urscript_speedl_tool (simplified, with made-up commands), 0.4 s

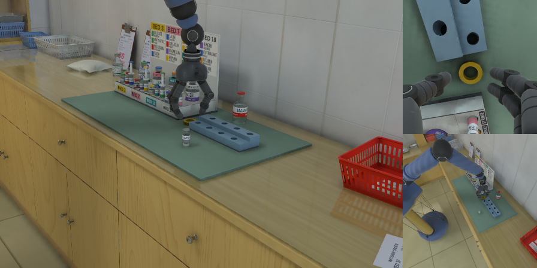R -20 486 1559, 1 100 0, -92 1 -39, 64, tips 0 -44 177, 15 43 178, -15 42 178. Base. Camera 544, 1 34 94, 100 -4 0

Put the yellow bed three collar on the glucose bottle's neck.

speedl(in_tool([0.001, -0.001, 0.007, 0.00, 0.01, -0.02]), a=5)
rq_move(148)
set_thumb([0.000, 0.000, 0.000])
set_index([0.000, 0.000, 0.000])
set_middle([0.000, 0.000, 0.000])
set_base([0.000, 0.000, 0.000])
